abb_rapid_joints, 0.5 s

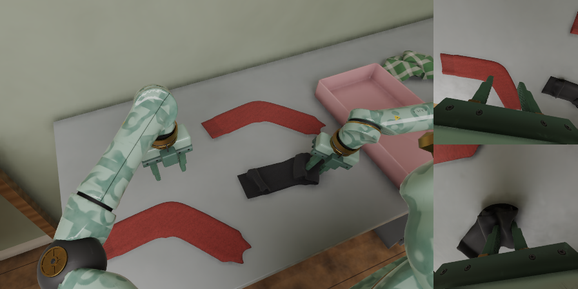R joints 100 56 -104 120 -126 70 -90, 485 -199 22, 21 23 -95, -64 -71 -31, 24. L joints 97 34 -74 86 131 -130 97, 574 190 145, -1 0 -100, -2 -100 0, 52. Torso joints 225. Base. Camera 161 255 750, 56 -26 -78, -43 -90 -1
T_ROB_R: MoveAbsJ [99.5,56.5,-103.9,119.7,-125.6,69.7,-90.3], vmax, fine, tool0;
T_ROB_R: g_MoveTo 24.4;
T_ROB_L: MoveAbsJ [97.4,33.6,-73.6,86.2,131.1,-129.6,96.8], vmax, fine, tool0;
T_ROB_L: g_MoveTo 52.0;
Set_torso [225.3];
Set_base [0.0,0.0,0.0];

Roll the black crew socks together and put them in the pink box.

T_ROB_R: MoveAbsJ [99.1,56.0,-103.3,119.4,-126.0,68.8,-89.6], vmax, fine, tool0;
T_ROB_R: g_MoveTo 12.7;
Set_base [0.0,0.2,0.0];
